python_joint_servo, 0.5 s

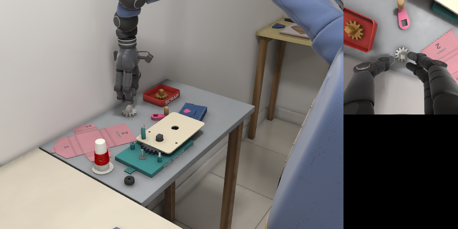R joints 122 21 -116 100 -72 26 59, 767 -50 79, 1 -1 -100, -30 95 -1, 30, tips 0 -27 177, 15 26 178, -15 25 178. Torso joints 443. Camera -22 822 653, 50 -71 -49, -82 -58 1
arm.servo_j([2.126, 0.366, -2.027, 1.747, -1.255, 0.451, 1.026])
arm.gripper.move(0.030)
arm.move_thumb(0.000, -0.027, 0.177)
arm.move_index(0.015, 0.026, 0.178)
arm.move_middle(-0.015, 0.025, 0.178)
torso.move(0.443)

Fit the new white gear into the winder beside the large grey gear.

arm.servo_j([2.120, 0.360, -2.017, 1.743, -1.255, 0.446, 1.059])
arm.move_thumb(0.000, -0.026, 0.177)
arm.move_index(0.015, 0.025, 0.178)
arm.move_middle(-0.015, 0.026, 0.178)
